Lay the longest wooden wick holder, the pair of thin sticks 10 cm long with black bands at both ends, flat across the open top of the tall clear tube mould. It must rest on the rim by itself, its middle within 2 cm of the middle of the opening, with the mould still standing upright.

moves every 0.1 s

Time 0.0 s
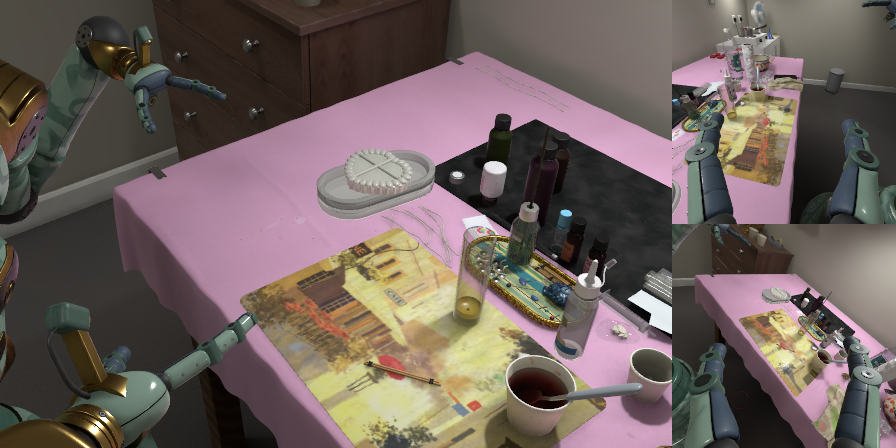C538 R474583327526531591590457489083t500451596i500549597e422612267 L456600432569519430429503430083t500550596i500451597e387637443

R499499500 L499499500
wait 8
L501501500t500499500i500501500
L509503496t500491499i500511497
L519506491t500488496i500512496
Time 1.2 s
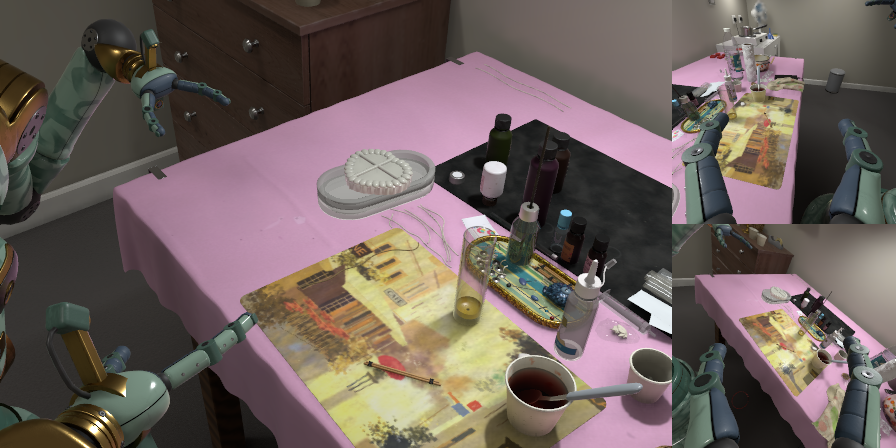C538 R474583327526531591590457489083t500451596i500549597e422612267 L459601430569518430429503430076t500544596i500458596e388637443

L530510485t500489494i500512493
L539513481500499501500t500491492i500512490
L543514479502496503500t500487491i500511491
L543514479504493506500t500489493i500510494
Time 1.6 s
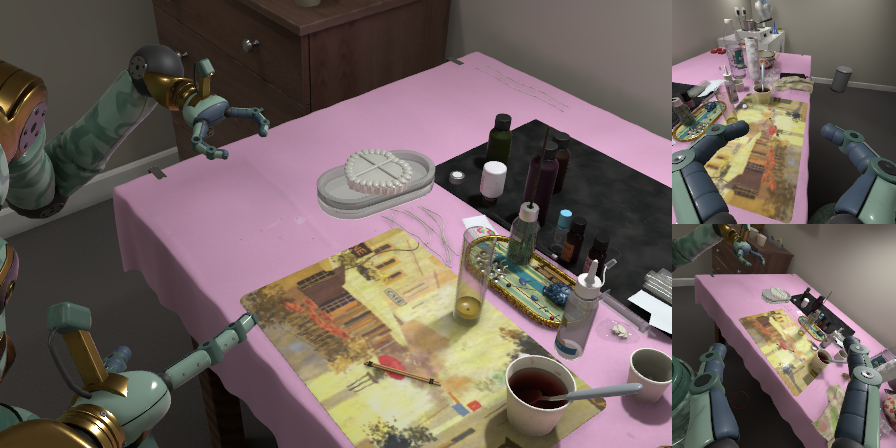C538 R474583327526531591590457489083t500450596i500549597e422612267 L477607421571522433431501427045t500529587i500473586e396638447

L542514478505491508500t500492496i500510497e534494517
L542515477505490509500t500491499i500512500e541495513
L541517475506490510500t500486498i500504499e544495508
L538520473506490510500t500481494i500511494e546498499
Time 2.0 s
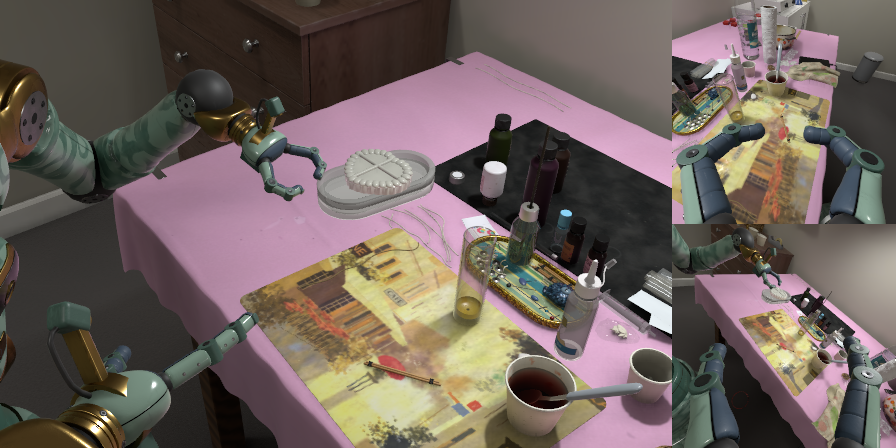C538 R474583327526531591590457489083t500450596i500549597e422612267 L496615411575538446443499418022t500515584i500483584e413636453

L532524471506489510500t500495500i500504500e543505488
L526528469506489510500t500503500i500512495
L521534470506490509500t500507503i500500503
L518540474505491509500t500500499i500507498
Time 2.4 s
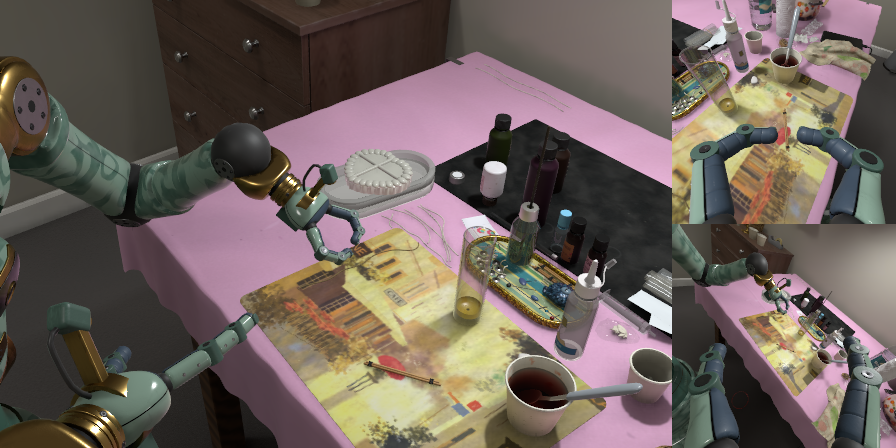C538 R474583327526531591590457489083t500450596i500549597e422612267 L507629397576553462456499410013t500514584i500490582e429639444

L517543480504492508500t500500501i500496503
L517545485504493507500
L517544489503496504500
L516542492
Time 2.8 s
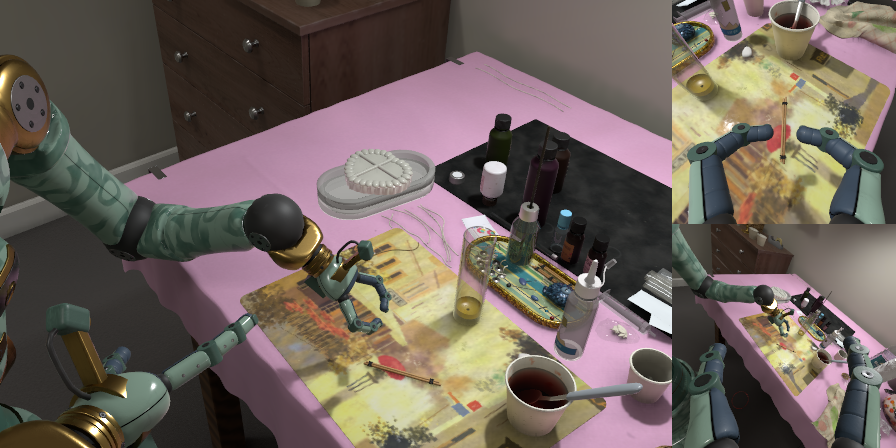C538 R474583327526531591590457489083t500450596i500549597e421612267 L515649391574561471464500407015t500514584i500488584e432645433

L513537495
L510530496
L507521497e503500495
L505513499
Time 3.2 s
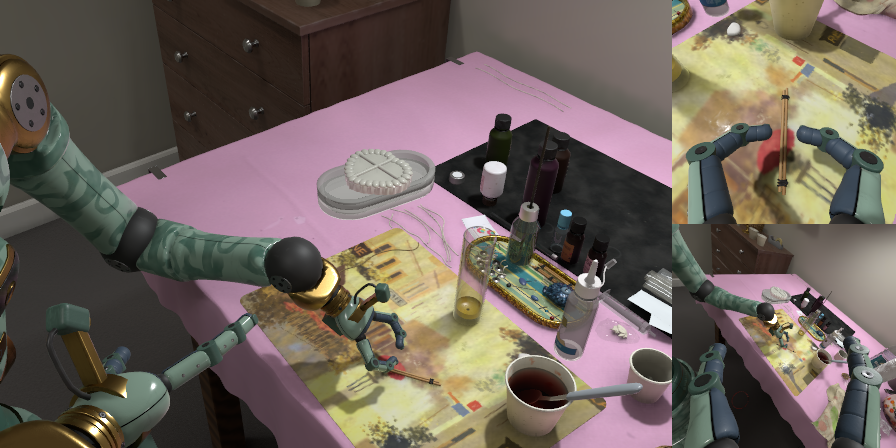C538 R474583327526531591590457489083t500450596i500549597e421612267 L520661389574561471464500407015t500514584i500487584e432646429

L502506500
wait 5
L499499501
hold
hold
L500499501
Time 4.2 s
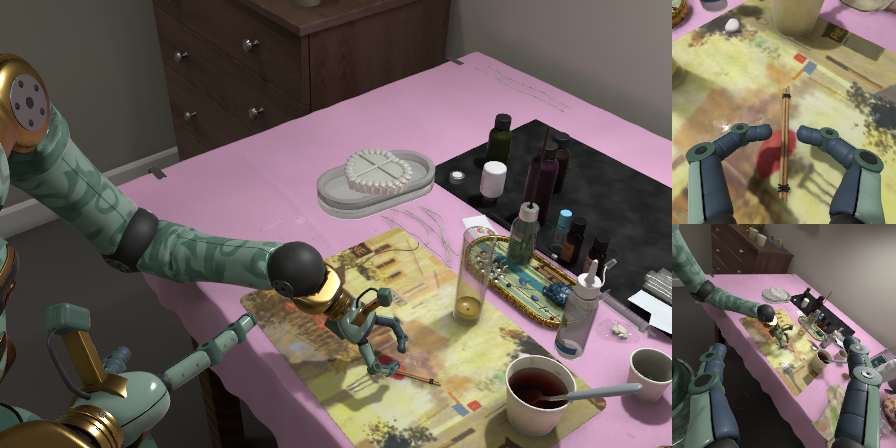C538 R474583327526531592590457489083t500450596i500549597e421612267 L520662389574561471464500407015t500514584i500487584e432646428

L500501501
L499503500
L499504499
L500504500
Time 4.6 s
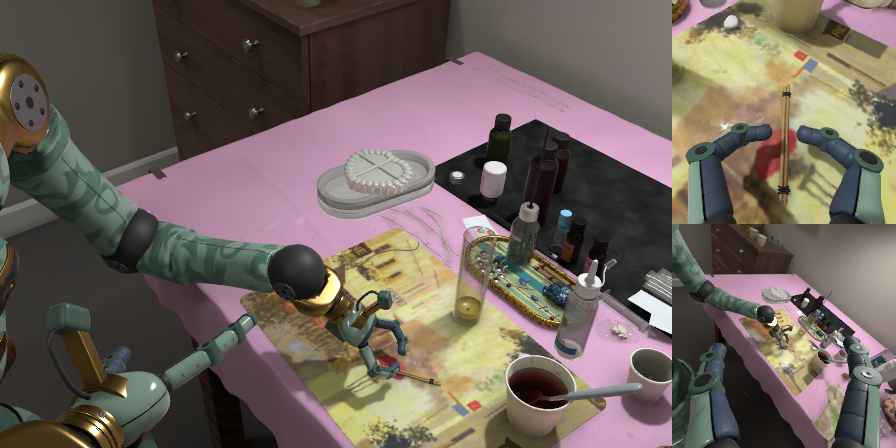C538 R474583327526531592590457489083t500450596i500549597e421612267 L520663389574561471464500407015t500514584i500487584e432646428

L500504500
L499504499
L499505500
L499505500
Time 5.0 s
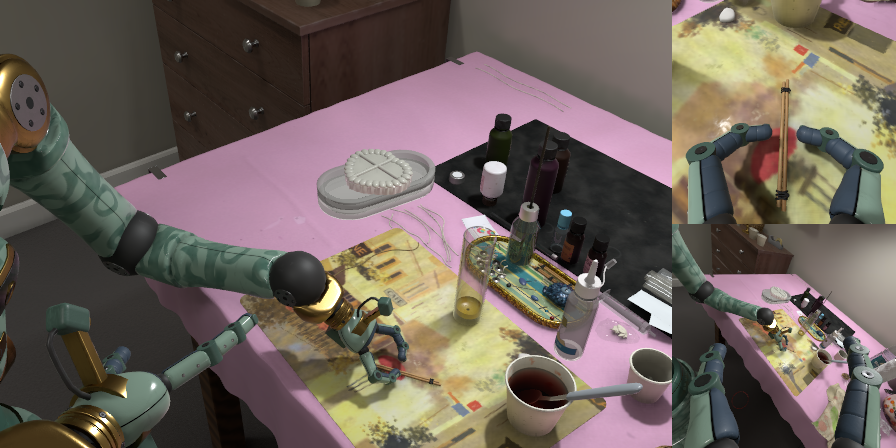C538 R474583327526531592590457489083t500450596i500549597e421612267 L520666389574561472464500407015t500514584i500487584e431646427

L499504500
L499504501
L499504501
L499504500
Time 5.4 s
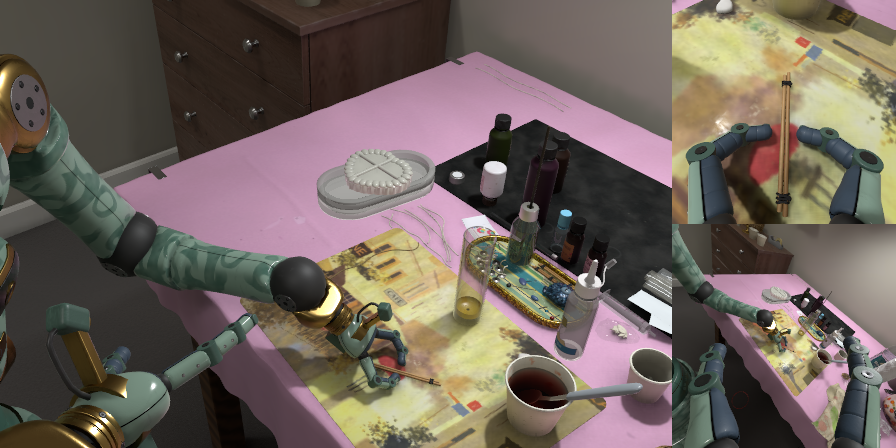C538 R474583327526531591590457489083t500450596i500549597e421612267 L520668388574561471464500407015t500514584i500487584e431647427

L499505500
L499499501
L499499501
hold
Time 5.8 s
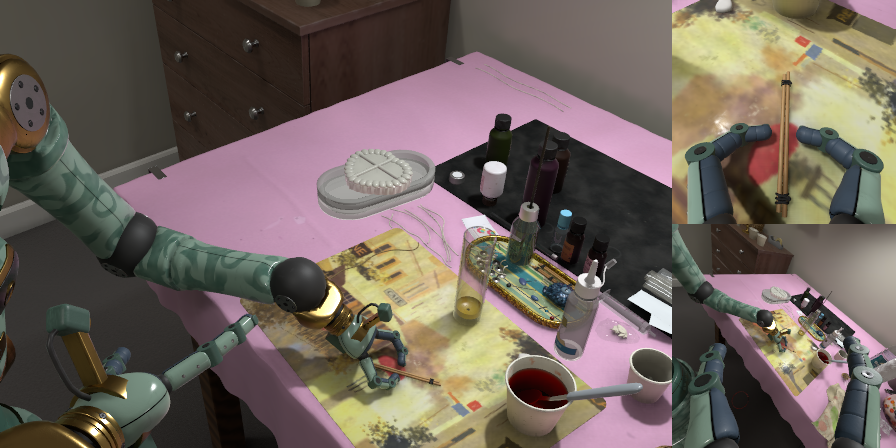C538 R474583327526531592590457489083t500450596i500549597e421612267 L520668388574561471464500407015t500513584i500487584e431647427

hold
Lt500501501
hold
Lt500495501i500504500
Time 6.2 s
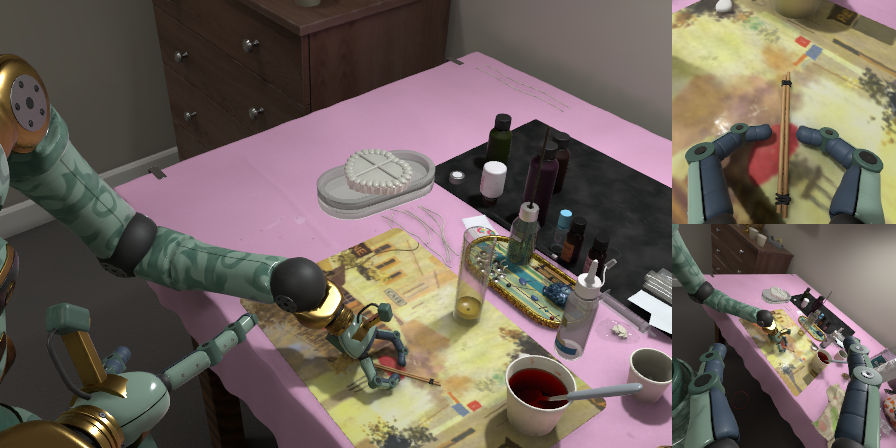C538 R474583327526531592590457489083t500450596i500549597e421612267 L520668388574561471464500407015t500513584i500487584e431647427

Li500505500
hold
Lt500497500i500505500
Lt500497500i500505500
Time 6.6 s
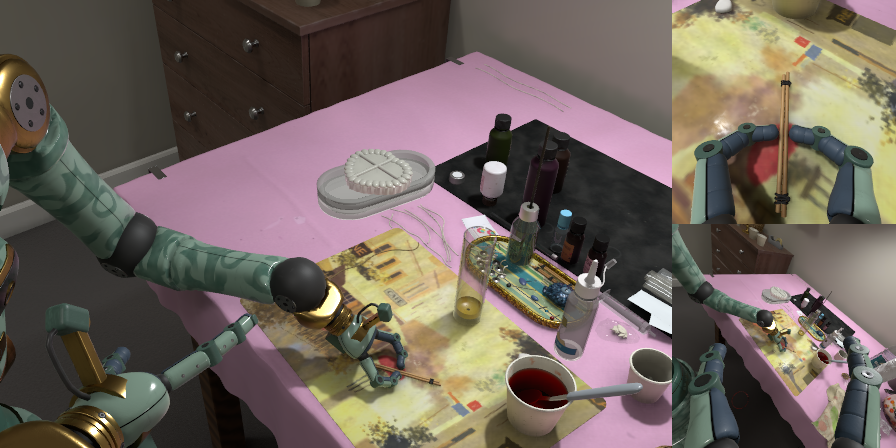C538 R474583327526531592590457489083t500450596i500549597e421612267 L520668388574561471464500407006t500509584i500492585e431647427

Lt500497500i500505500
Lt500501499i500501499
Lt500499498i500504497
Lt500498498i500505496
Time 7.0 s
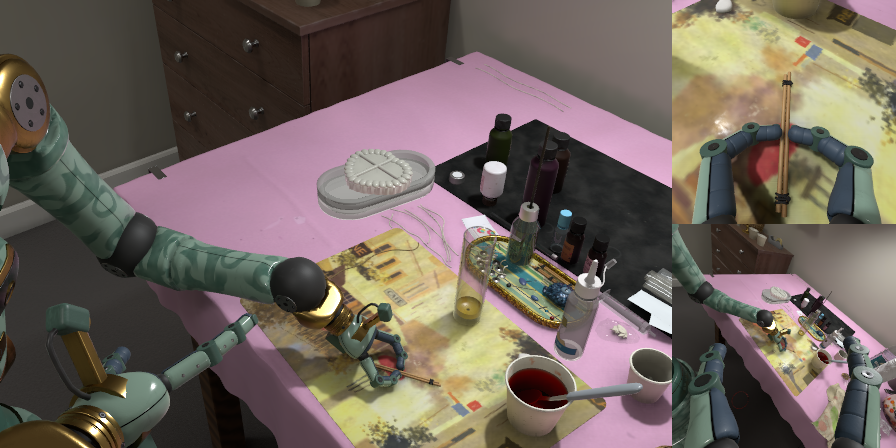C538 R474583327526531592590457489083t500450596i500549597e421612267 L520668388574561471464500407003t500508584i500494584e431647427

hold
Lt500498500i500503499
hold
hold
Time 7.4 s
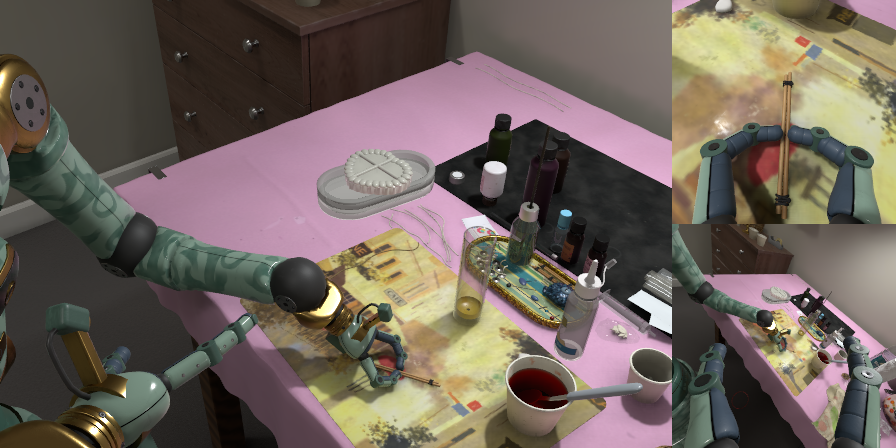C538 R474583327526531592590457489083t500450596i500549597e421612267 L520668388574561471464500407003t500508584i500494584e431647427

L499491501
L500481501
L500468501501499504500
L500456501502499508500
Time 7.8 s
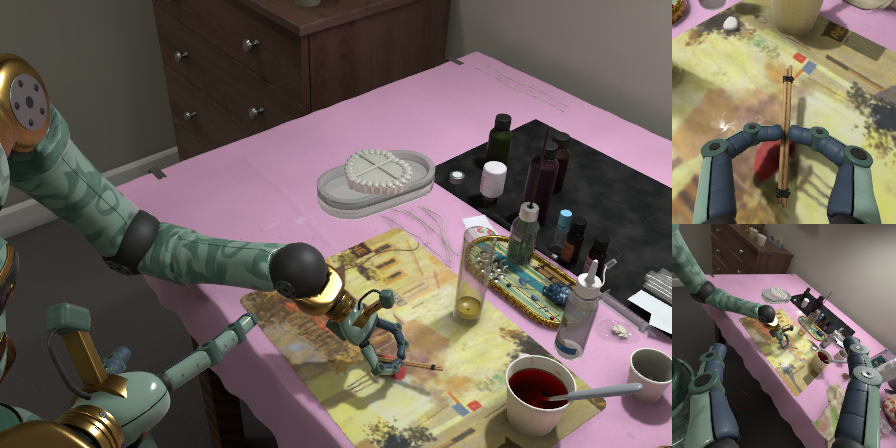C538 R474583327526531591590457489083t500450596i500549597e421612267 L520660389573563472464500407002t500508584i500495584e433646427

L500449500504500512500
L501446500505500515500e543478498
L503445503506500516500
L506449508506500516500
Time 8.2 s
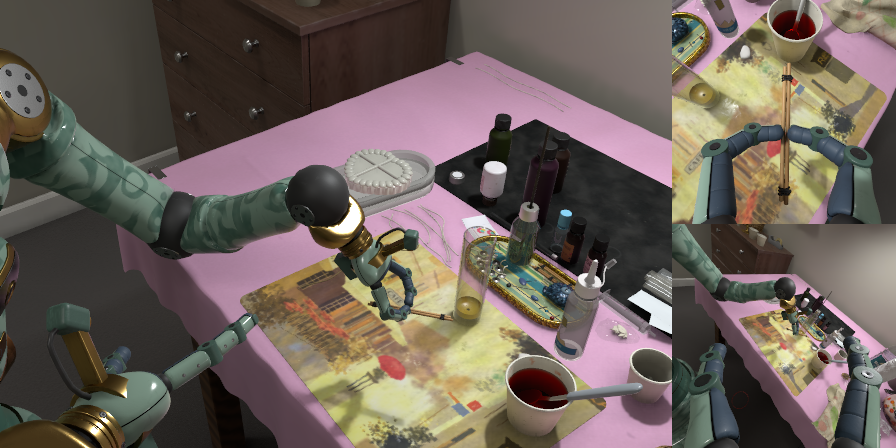C538 R474583327526531592590457489083t500450596i500549597e421612267 L521637389558578478465500406002t500508584i500495584e450637426

L516463520504500513500
L528478531503500508500
L533491536502500504500
L533499536
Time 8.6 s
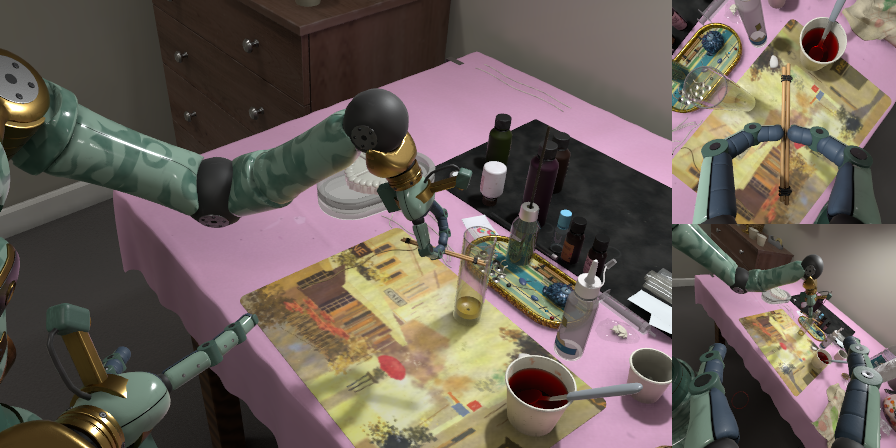C538 R474583327526531591590457489083t500450596i500549597e421612267 L532626400546587482465500406002t500508584i500495584e463624427

L528502531
L522502525
L516501519
L511500513
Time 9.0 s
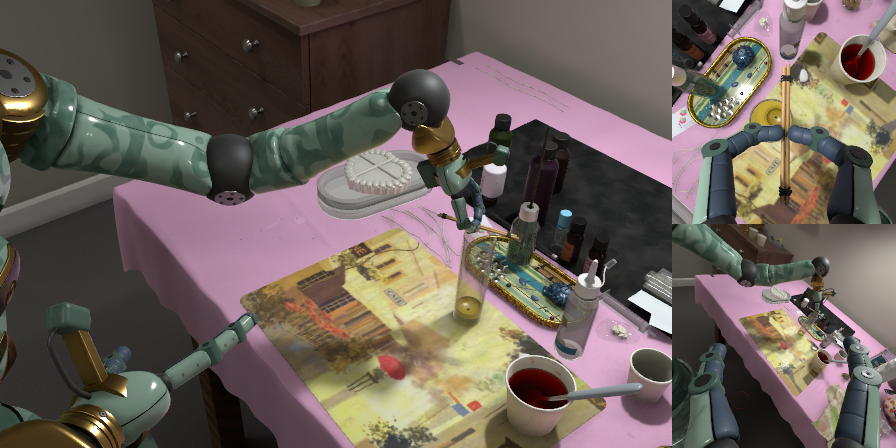C538 R474583327526531591590457489083t500450596i500549597e421612267 L543627411546587482464500407002t500508585i500495584e467618428

Lt500497498i500503499
L500499502
hold
hold
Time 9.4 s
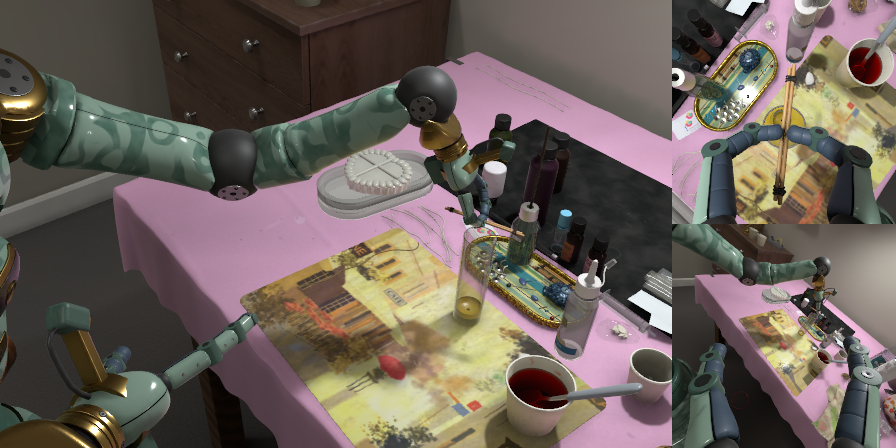C538 R474583327526531591590457489083t500450596i500549597e421612267 L545627413547587482465500406002t500507584i500494585e468616428

hold
hold
L498500500
hold
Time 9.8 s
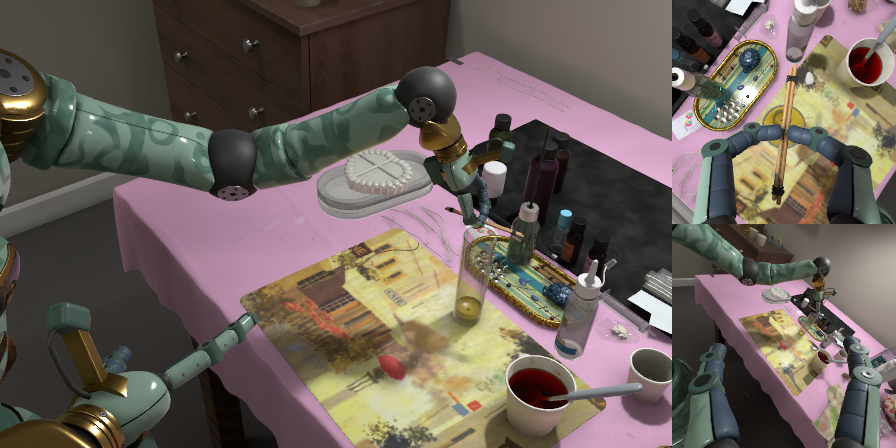C538 R474583327526531591590457489083t500450596i500549597e421612267 L545628413547587482465500406002t500507584i500494585e467617428

hold
L499503500499500498500t500498499i500504497
L499506500498500496500
L499506501498500495500
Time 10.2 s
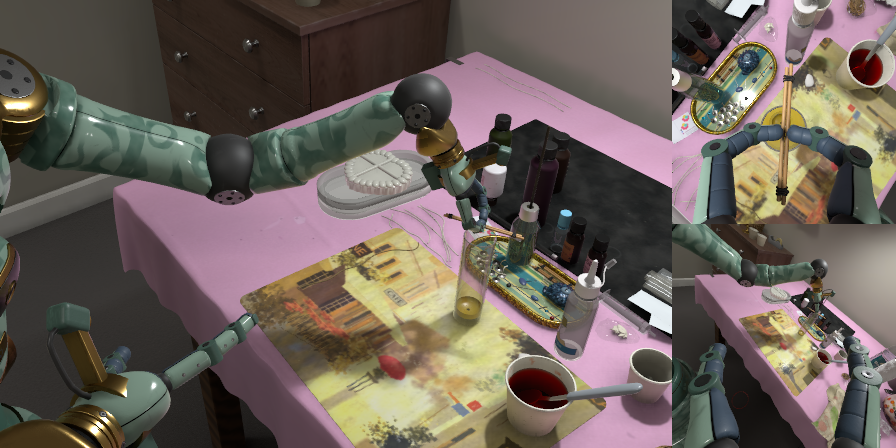C538 R474583327526531591590457489083t500450596i500549597e421612267 L545629413550584481465499406002t500508585i500495585e466618429

L499506501499501496500
L499506500499501497500
L499505500
L499503500
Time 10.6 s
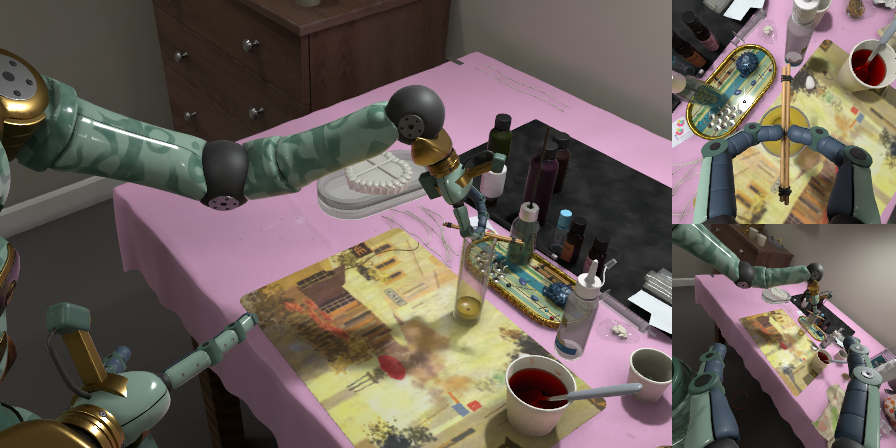C538 R474583327526531591590457489083t500450596i500549597e421612267 L545632413553582479464500407002t500508585i500495585e464621429

L499502500
hold
hold
hold
Lt500499499i500502499
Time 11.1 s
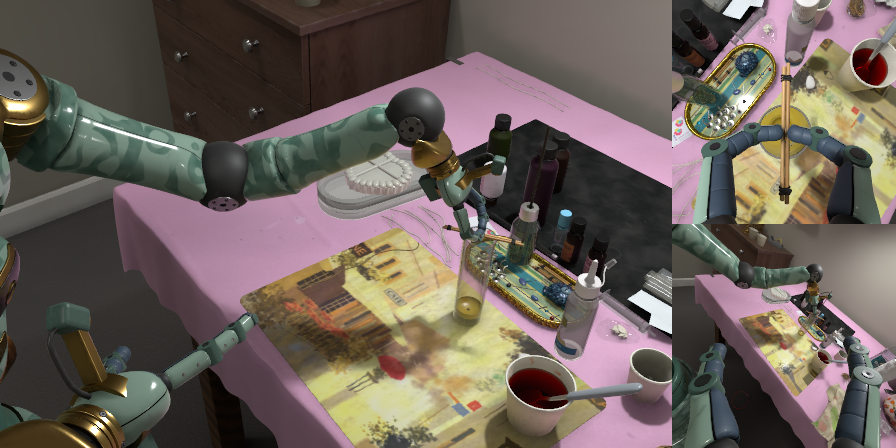C538 R474583327526531591590457489083t500450596i500549597e421612267 L545633413553583479464500407002t500508585i500495585e464621429

Lt500500499i500501500
Lt500502500i500498500
Lt500505500i500495500
Li500493500
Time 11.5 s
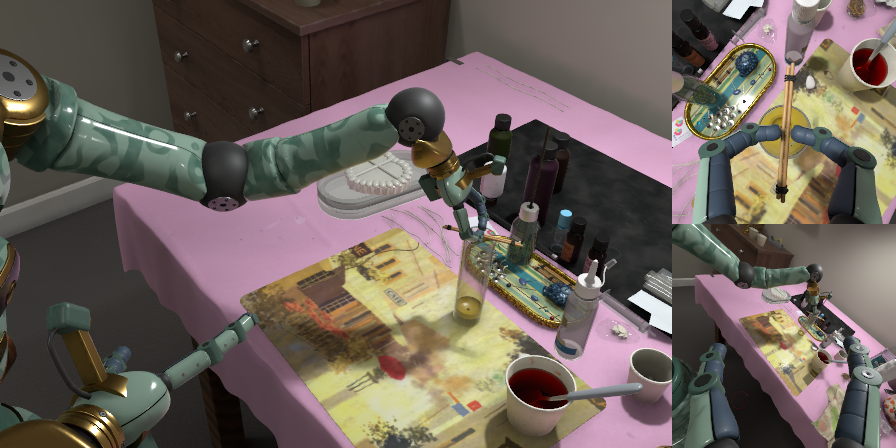C538 R474583327526531591590457489083t500450596i500549597e421612267 L545633413553582479464500407008t500511585i500492585e464621429

hold
hold
hold
L498496501
L498490501
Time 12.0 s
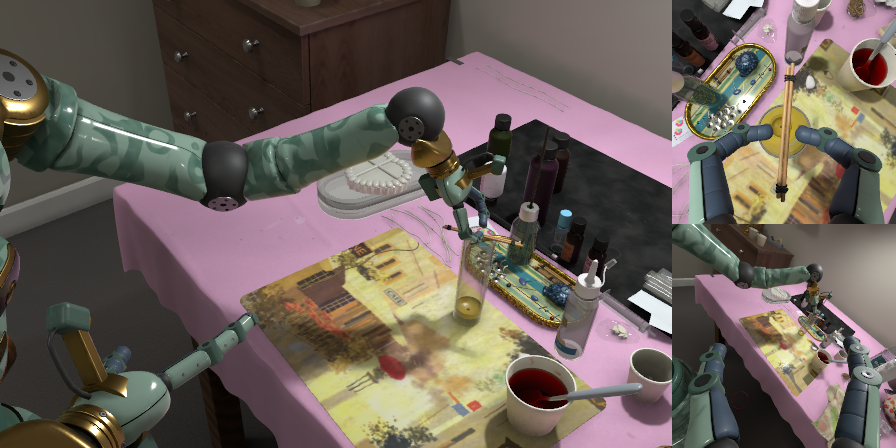C538 R474583327526531591590457489083t500450596i500549597e421612267 L545632413553582479464500407014t500513584i500488585e464621429

L496481501499500498500t500508501i500492500
L491472503499500496500
L483471506498500493500
L476476508496499490500t500502499
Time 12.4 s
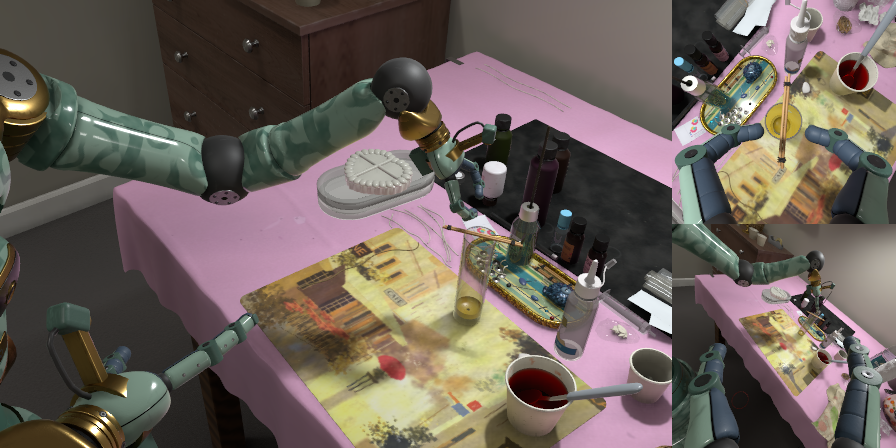C538 R474583327526531592590457489083t500450596i500549597e421612267 L541622414558579478464500407028t500520585i500481585e463621432

L474482509496500489500e480513518
L476486509497500490500
L481489507497500493500
L486492505498500496500
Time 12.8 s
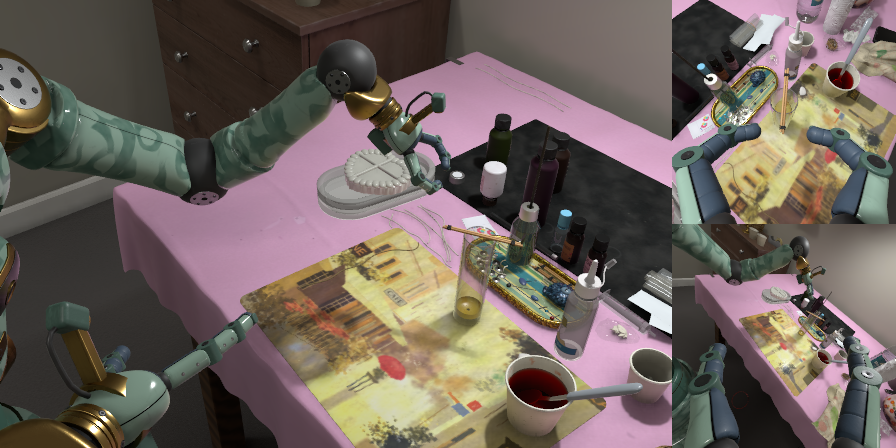C538 R474583327526531591590457489083t500450596i500549597e421612267 L532615418568568474464500407030t500520584i500480585e455626439

L491495503499500498500
L496498501500500499500
hold
hold
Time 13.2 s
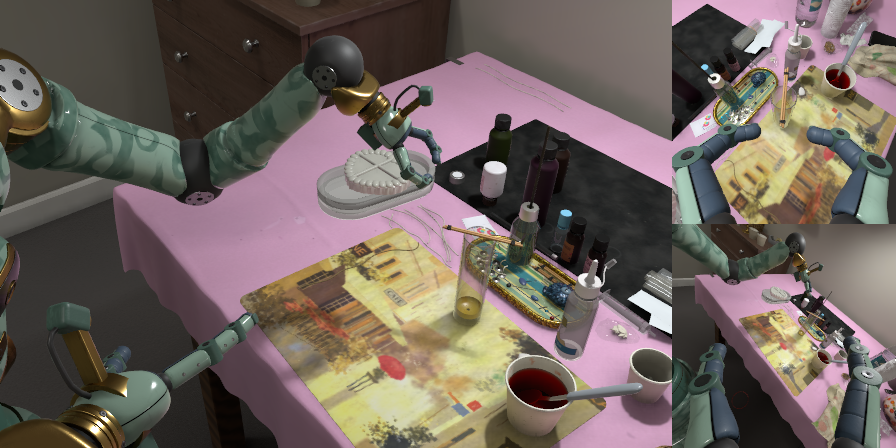C538 R474583327526531591590457489083t500450596i500549597e421612267 L530614419570567474464500407030t500520584i500480585e453627440

hold
hold
hold
hold
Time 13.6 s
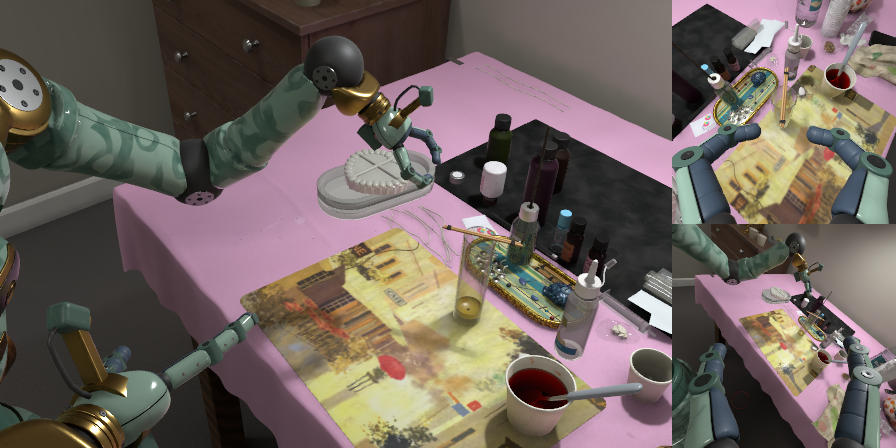C538 R474583327526531591590457489083t500450596i500549597e421612267 L530614419570567474464500407030t500520584i500480585e453627440

hold
hold
hold
hold
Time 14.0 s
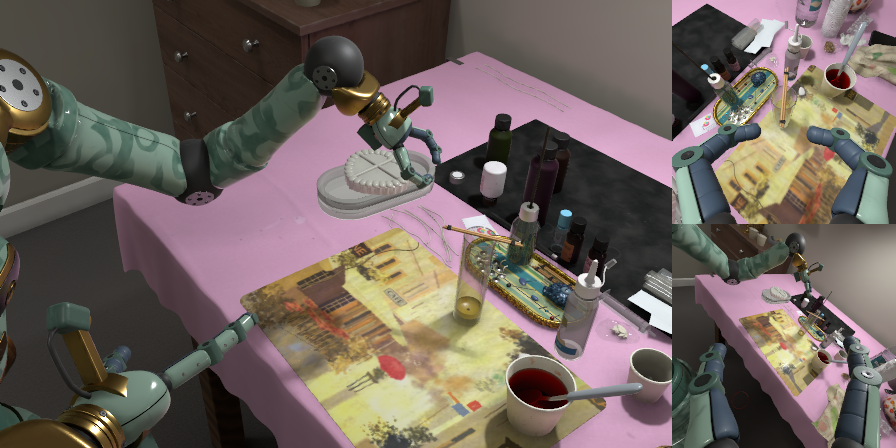C538 R474583327526531591590457489083t500450596i500549597e421612267 L530614419570567474464500407030t500520584i500480585e453627440

done
